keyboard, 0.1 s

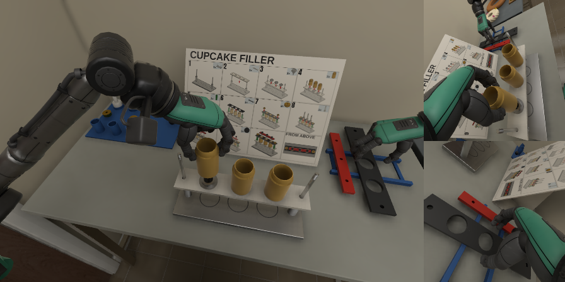R 445 471 349, 0 100 -1, -98 0 21, 64, tips 15 7 125, 24 86 126, 6 86 125, -10 40 66, -22 39 59. L -16 313 251, 1 100 0, -95 1 -31, 40, tips 15 -19 124, 24 -75 125, 7 -75 125, -10 -42 56, -22 -42 51. Base. Head 11 43. Camera 1320, -1 75 66, 100 2 0

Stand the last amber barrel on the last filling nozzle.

L> f8 x15
